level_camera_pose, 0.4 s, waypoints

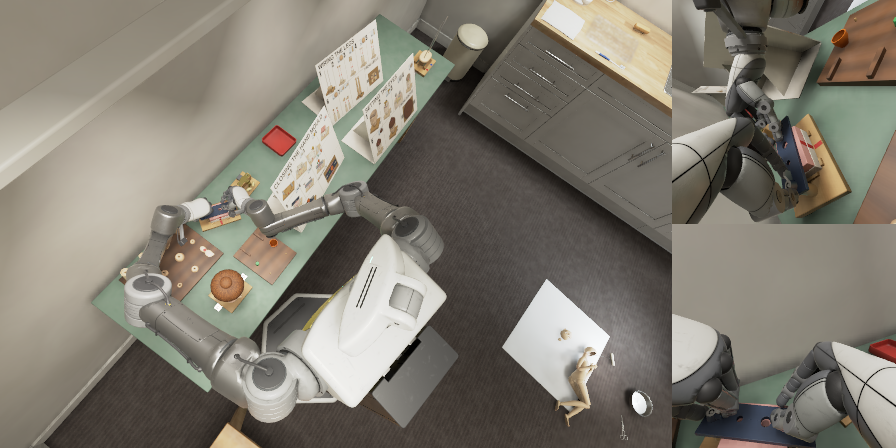R -195 1319 549, -55 83 -7, -21 -6 98, 0, tips 17 41 134, 17 63 136, 7 47 81, -11 43 71. L -271 1318 500, -17 95 26, -82 0 -57, 5, tips 16 -37 134, 16 -69 136, 7 -47 75, -11 -44 67. Base. Camera 2151, 18 92 35, 98 -19 0
R451830387445583493479494598000t500500500i500500500m500500500r500500500 L432829375483595526418500443005t500500500i500500500m500500500r500500500 B500500500

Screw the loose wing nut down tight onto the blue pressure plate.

R451833387446584493479494598019t496479504 L432830375490593535404500471003i501503499m500500503r500500502
